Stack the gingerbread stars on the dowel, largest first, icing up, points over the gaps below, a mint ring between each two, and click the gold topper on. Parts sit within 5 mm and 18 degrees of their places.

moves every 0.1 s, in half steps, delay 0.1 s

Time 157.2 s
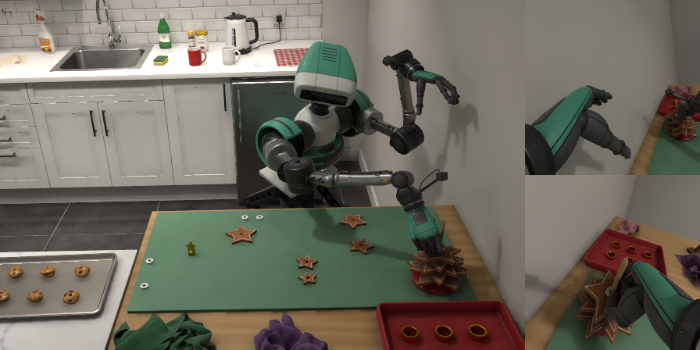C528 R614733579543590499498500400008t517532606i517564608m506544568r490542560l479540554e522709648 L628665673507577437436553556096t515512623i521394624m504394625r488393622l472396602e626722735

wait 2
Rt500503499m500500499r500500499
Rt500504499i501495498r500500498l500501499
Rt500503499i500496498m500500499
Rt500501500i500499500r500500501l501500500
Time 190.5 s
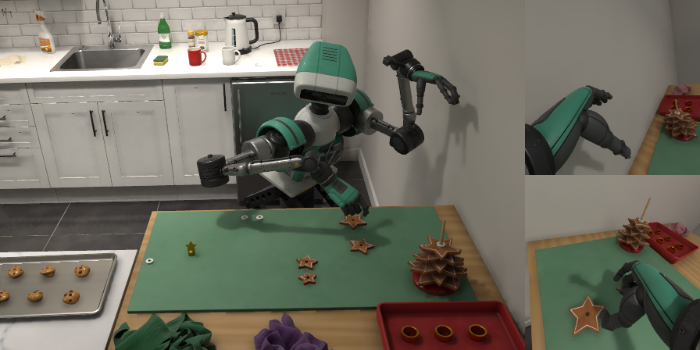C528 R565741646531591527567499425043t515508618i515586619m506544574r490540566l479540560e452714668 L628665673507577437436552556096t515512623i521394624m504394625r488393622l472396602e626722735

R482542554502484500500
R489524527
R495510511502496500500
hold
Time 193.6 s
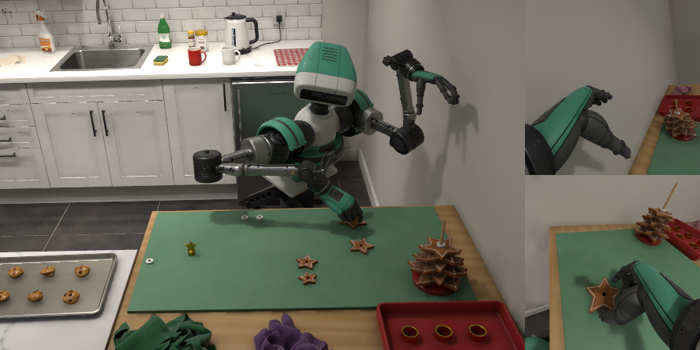C528 R563751654529591531574500432042t515508624i515586626m506544574r490540566l478539560e448712674 L628665673507577437436553556096t515512623i521394624m504394625r488393622l472396602e626722735

R502504498
R502506500
R502514500
R502520500
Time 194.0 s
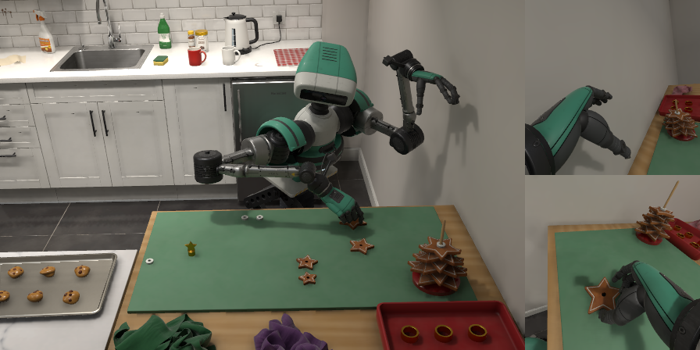C528 R564752654529591531574500432042t515508624i515586626m506544574r490540566l478539560e448712673 L628665673507577437436553556096t515512623i521394624m504394625r488393622l472396602e626722735

R502520500
R500514500
hold
hold
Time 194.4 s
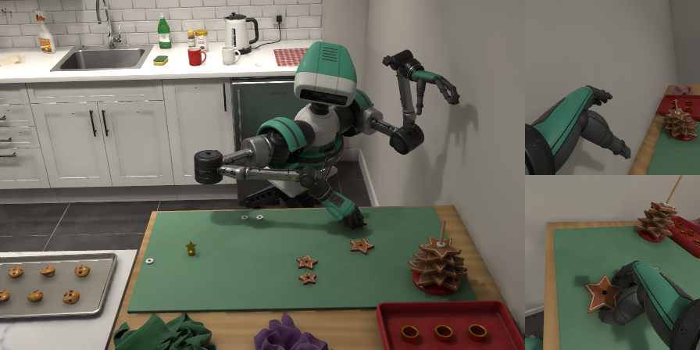C528 R564756654529591531574500432042t516508624i515586626m506544574r490540566l478539560e448712673 L628665673507577437436553556096t515512623i521394624m504394625r488393622l472396602e626722735

Rt499500500
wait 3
R500502500t499505500i500496500
R500504500t499511500i500490500
Rt499512500i500489500
R500502500i500489500
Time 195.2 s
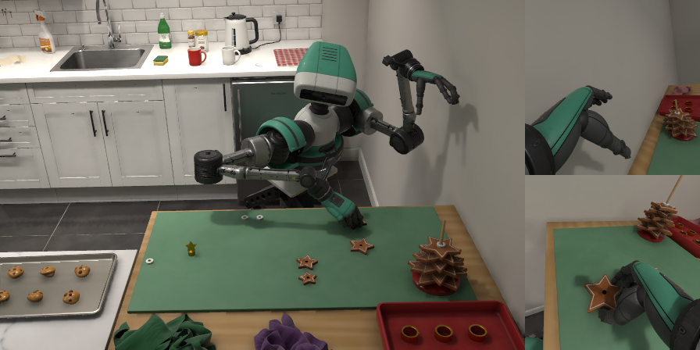C528 R564756654529591531574500432037t516510624i515580626m506544574r490540566l478539560e448712673 L628665673507577437436553556096t515512623i521394624m504394625r488393622l472396602e626722735

Rt499510500i500488500
Rt499501499i500496499
Rt500508499i501490498m500500498r500500498l501500498
Rt500515498i502485497m500500497r500500497
Rt500517498i502484497m500500497r500500497l501500497
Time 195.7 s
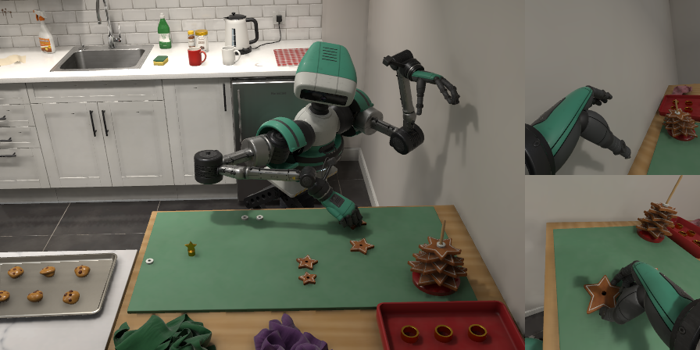C528 R564756654529591531574500432032t516513624i515576626m506544574r490540566l479539559e448712673 L628665673507577437436552556096t515512623i521394624m504394625r488393622l472396602e626722735

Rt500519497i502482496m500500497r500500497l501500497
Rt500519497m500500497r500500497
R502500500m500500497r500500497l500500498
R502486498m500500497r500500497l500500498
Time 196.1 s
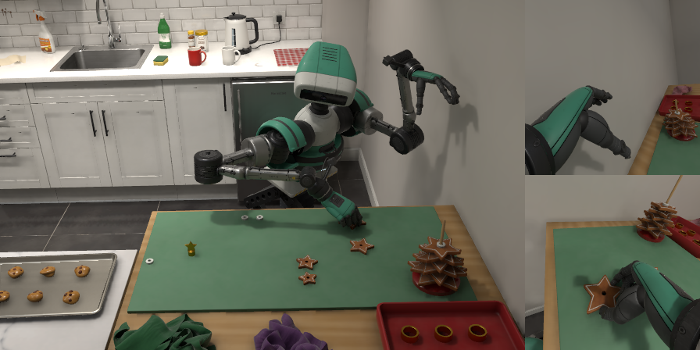C528 R564756654529591531574500432031t516514624i516575625m506544570r490540562l479539556e448712673 L628665673507577437436553556096t515512623i521394624m504394625r488393622l472396602e626722735

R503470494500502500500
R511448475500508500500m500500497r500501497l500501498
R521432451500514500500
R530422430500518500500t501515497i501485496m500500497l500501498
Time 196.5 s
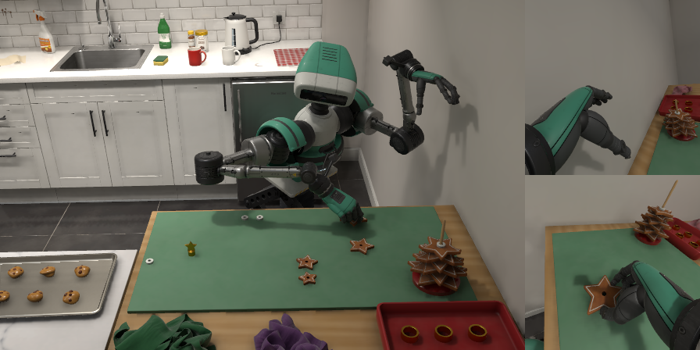C528 R565750651529591531572500430021t516520624i516568624m506544566r490540559l479539553e450713671 L628665673507577437436553556096t515512623i521394624m504394625r488393622l472396602e626722735

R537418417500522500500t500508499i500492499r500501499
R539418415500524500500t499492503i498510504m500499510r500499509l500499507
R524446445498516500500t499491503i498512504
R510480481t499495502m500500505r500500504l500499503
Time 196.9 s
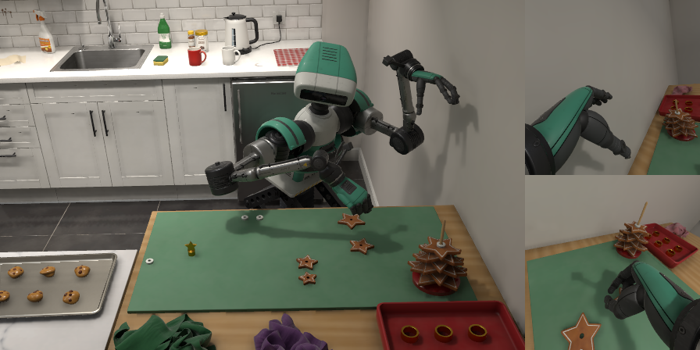C528 R572733635533591526561501421002t516533622i517556623m506543566r491540559l479540553e462717660 L628665673507577437436553556096t515512623i521394624m504394625r488393622l472396602e626722735

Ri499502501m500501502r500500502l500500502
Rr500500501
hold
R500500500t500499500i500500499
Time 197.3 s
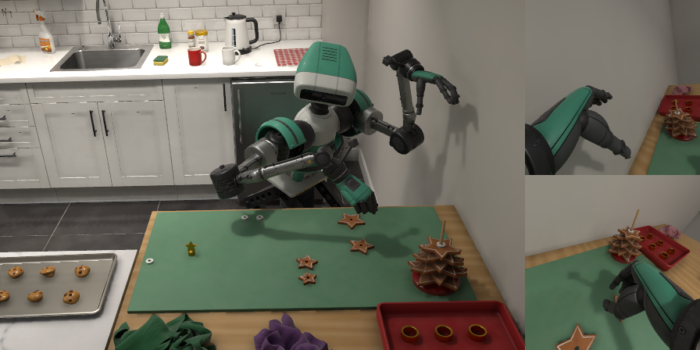C528 R573731632534591525559500419012t515528624i515566626m507543573r491540566l478539559e464717658 L628665673507577437436553556096t515512623i521394624m504394625r488393622l472396602e626722735

R495504511500498500500t500493500i500506499
R487510524500494500500t500488500i500512500
R472524550500490500500t500484500i500516500
R458536575500484500500t500486500i500514500
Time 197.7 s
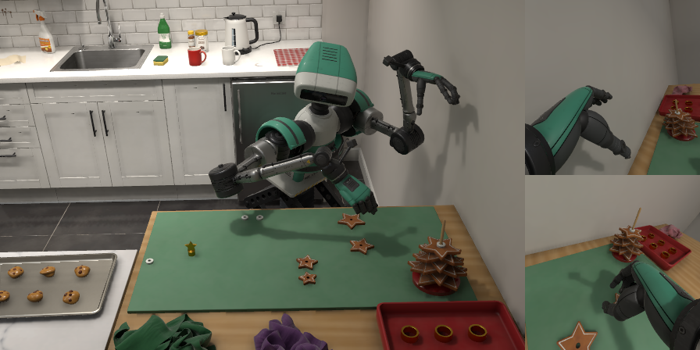C528 R572732634533591525560500420021t515522624i515572625m507544574r491540566l478539559e462717659 L628665673507577437436552556096t515512623i521394624m504394625r488393622l472396602e626722735

R452550588500480500500
R454560586500480500500
R465556566502482500500
R479544541502488500500t500499500
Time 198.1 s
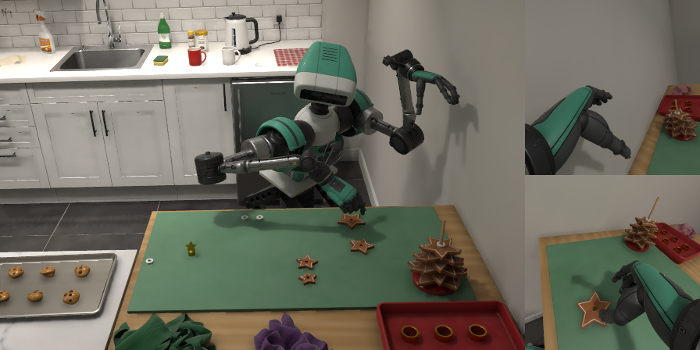C528 R563742651530591528570499428041t515508624i515585625m507544574r491540566l478539559e449711673 L628665673507577437436553556096t515512623i521394624m504394625r488393622l472396602e626722735

R490526517502494500500
R496510504
hold
hold
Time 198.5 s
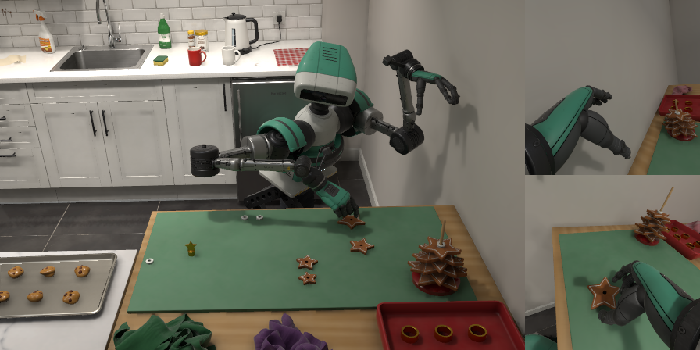C528 R560748657529591531574500432042t515507624i515586625m507544574r491540566l478539559e445709678 L628665673507577437436552556096t515512623i521394624m504394625r488393622l472396602e626722735

hold
R506508495
R511518493500498500500
R515528490
R513534490
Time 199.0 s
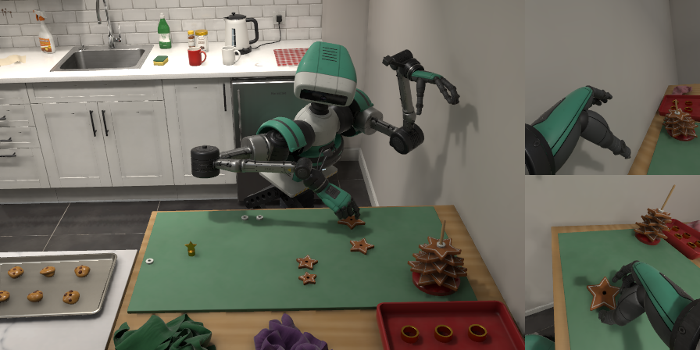C528 R561750656528591531574500433042t515507624i515586625m507544574r491540566l478539559e446710677 L628665673507577437436553556096t515512623i521394624m504394625r488393622l472396602e626722735

R507530493
R502520500
hold
hold
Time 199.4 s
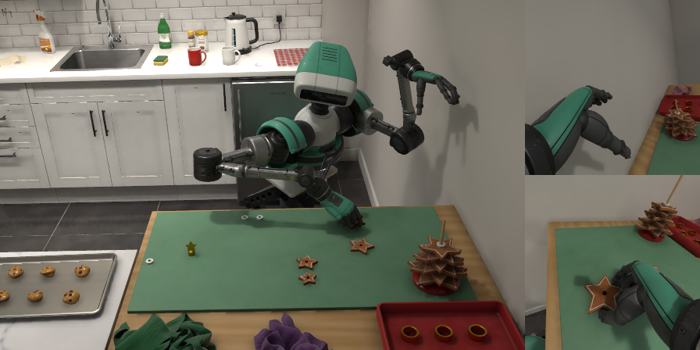C528 R563756654529590532574500433043t515507624i515586625m507544574r491540566l478539559e448710674 L628665673507577437436552556096t515512623i521394624m504394625r488393622l472396602e626722735

hold
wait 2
R500504500t499506500i500493500
Rt499511500i500488500
Rt499512500i500487500
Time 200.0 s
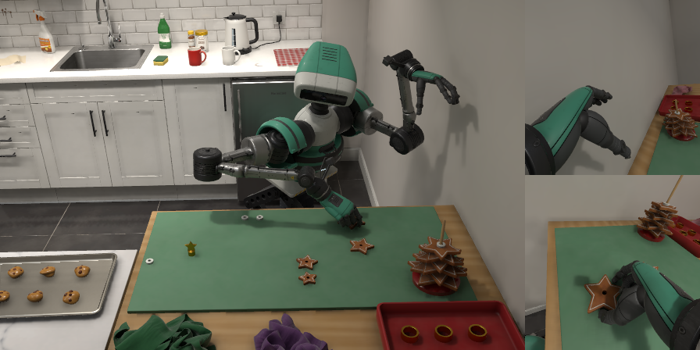C528 R563756654528591532574500433040t516508624i515582625m507544574r491540566l478539559e448710674 L628665673507577437436553556096t515512623i521394624m504394625r488393622l472396602e626722735

R500502502t499512500i500488500
Rt499501500i500495500
Rt500504500i501494499m500500499r500500499l501500499
Rt500511499i502488498m500500497r500500497l501500497
Rt500517498i502484497
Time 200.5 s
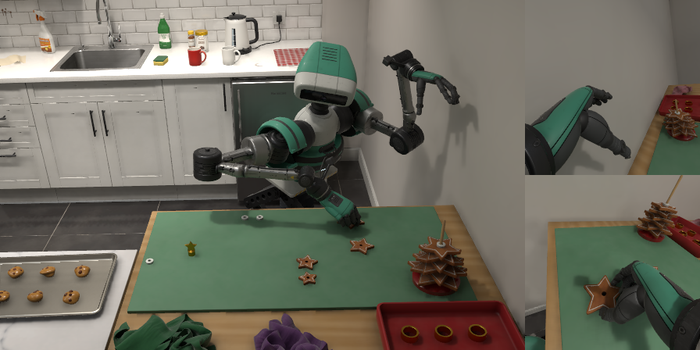C528 R563756654529591531574500433033t516512625i515575626m507544574r491540566l479539559e448710674 L628665673507577437436552556096t515512623i521394624m504394625r488393622l472396602e626722735

Rm500500497r500500497l501500497
Rt500520497i502482496m500500497r500500497l500500498
Rt500519497m500500497l500500498
R500500500m500500497r500500497l500500498
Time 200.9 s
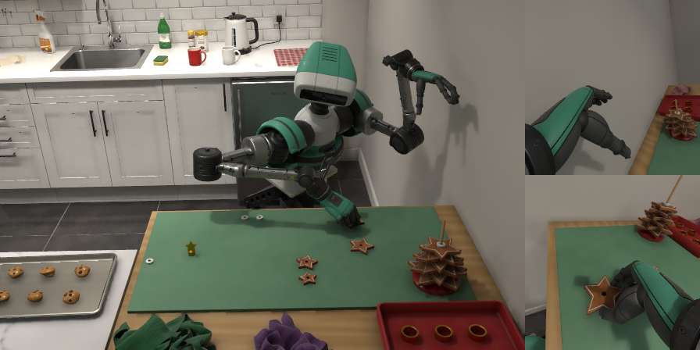C528 R563756654528591532574500433031t516513625i515574625m507544569r491540561l479539555e448710674 L628665673507577437436553556096t515512623i521394624m504394625r488393622l472396602e626722735

R502488498m500500497l500501498
R503470494500502500500m500500497r499500497l500501498
R513448474500508500500
R523432451500514500500m500501497r500501498l500501498
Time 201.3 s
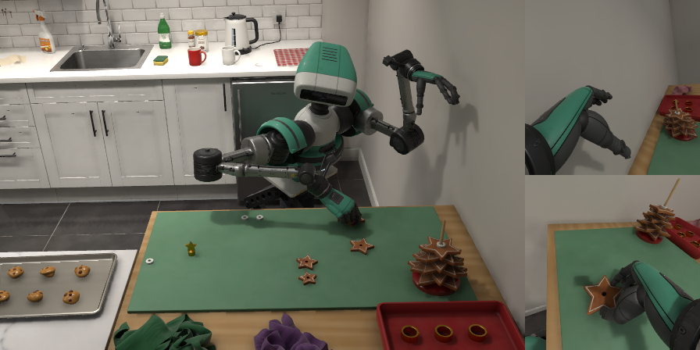C528 R563752653529591531573500432031t515513624i516574625m507544565r490540558l479540553e448711674 L628665673507577437436553556096t515512623i521394624m504394625r488393622l472396602e626722735

R532422428500520500500
R539416415500522500500
R540414411500524500500t502519497r499502499l500501499
R540414413498524500500e583520436
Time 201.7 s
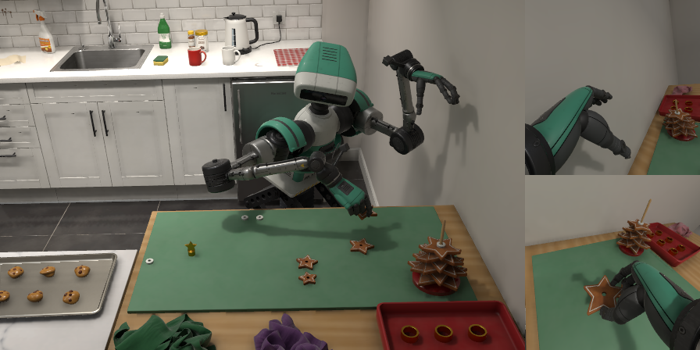C528 R570735637533591527563501422031t515513624i516574625m507545563r491541557l478541551e457715664 L628665673507577437436553556096t515512623i521394624m504394625r488393622l472396602e626722735

R540414413498526500500e588506444
R542414411498526500500
R542416411498526500500
R542418409498524500500
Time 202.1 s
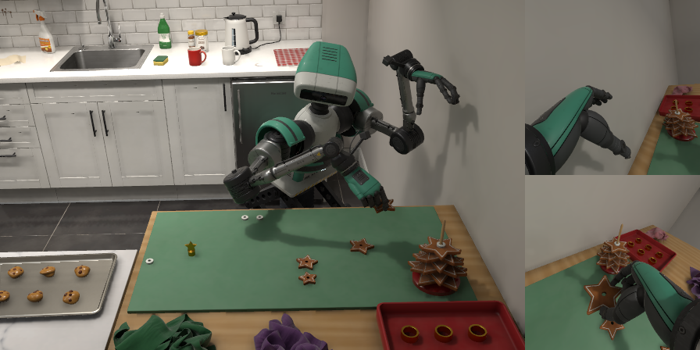C528 R579717618537591521548501412031t516514624i516574625m507545563r490542556l478542551e476718651 L628665673507577437436553556096t515512623i521394624m504394625r488393622l472396602e626722735

R543426402498526500500
R547438398498526500500
R550454392498528498500
R551468387498526498500
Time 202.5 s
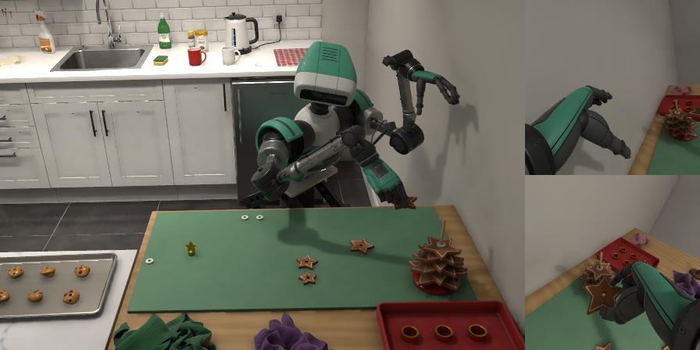C528 R589703598540591515532501405031t516514624i516574625m507545563r490542556l478542551e499712646 L628665673507577437436553556096t515512623i521394624m504394625r488393622l472396602e626722735

R546482396496524500500
R542494409496522500500
R530500428496518500500
R520500449496512500500
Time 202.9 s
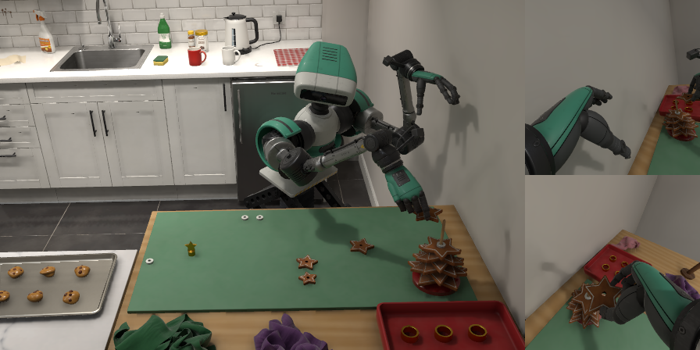C528 R599700577542590509516502401031t516514624i516574625m507545563r490542556l478542551e521701649 L628665673507577437436553556096t515512623i521394624m504394625r488393622l472396602e626722735

R509498471
hold
R497500494496502500500
R498500496
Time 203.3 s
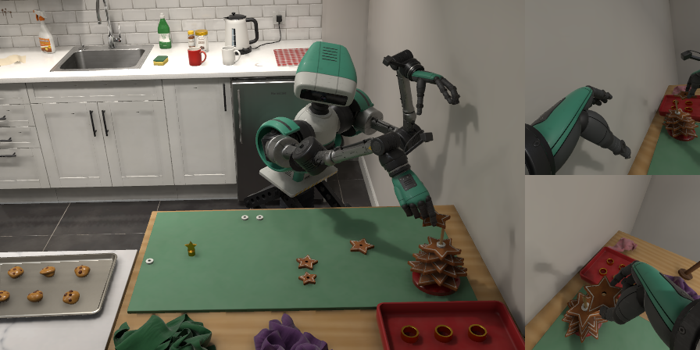C528 R601700572542591506513501401031t516514624i516574625m507545563r490542556l478542551e531695654 L628665673507577437436553556096t515512623i521394624m504394625r488393622l472396602e626722735

hold
hold
hold
hold
R509500505t502518497i501482496r500501500
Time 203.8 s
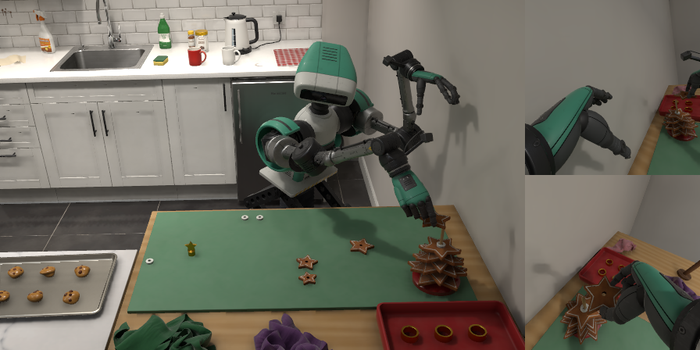C528 R601700572542591505512500401031t516514624i516574625m507545563r490542556l478542551e531696653 L628665673507577437436552556096t515512623i521394624m504394625r488393622l472396602e626722735

R519502510
R534504518
R543504523
R539502522502500498500
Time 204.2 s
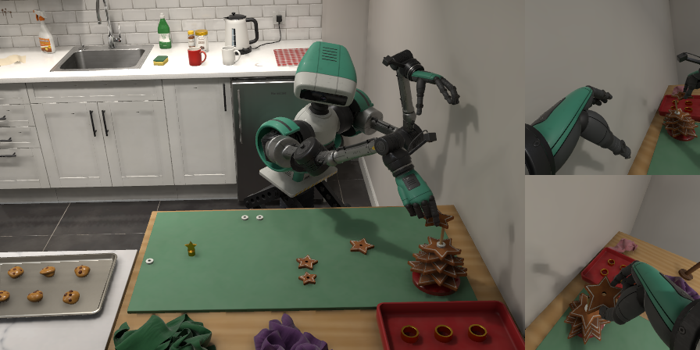C528 R605700574542591505512500401031t517513624i514574625m507545563r490543556l478542551e533696654 L628665673507577437436553556096t515512623i521394624m504394625r488393622l472396602e626722735

R526500515
R511500509
R502502502
R498508500
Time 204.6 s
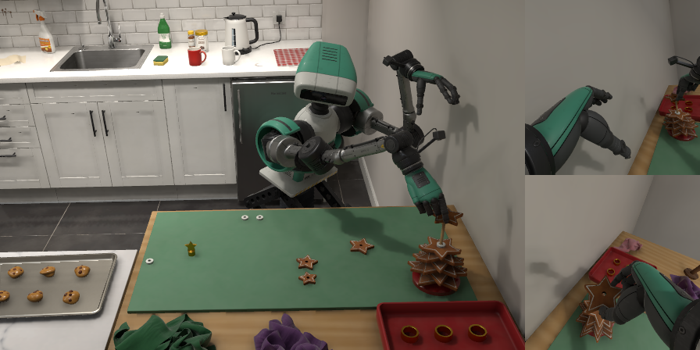C528 R611701577542590506512501401031t517513624i514574625m507545563r490543556l478542551e536696656 L628665673507577437436552556096t515512623i521394624m504394625r488393622l472396602e626722735

R500512500
R500514500
R500516500
R498514502e481512490
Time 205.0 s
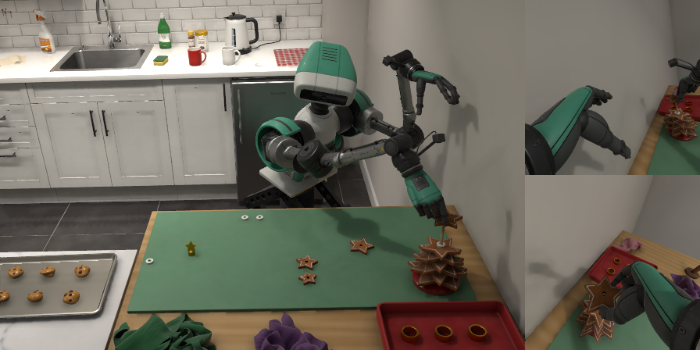C528 R611703577542590506512501401031t517513624i514574625m507545563r490543556l478542551e534698654 L628665673507577437436553556096t515512623i521394624m504394625r488393622l472396602e626722735

R498514500
R500508500t500519497i503482496
hold
hold
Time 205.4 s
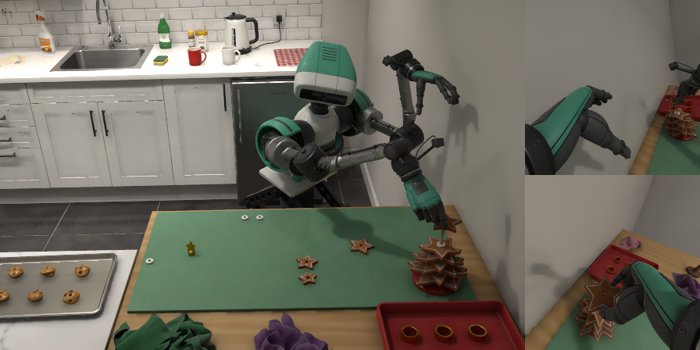C528 R611706577542590506512501401031t517513624i514574625m507545563r490543556l478542551e532700652 L628665673507577437436553556096t515512623i521394624m504394625r488393622l472396602e626722735

hold
hold
R500508500
R500522502
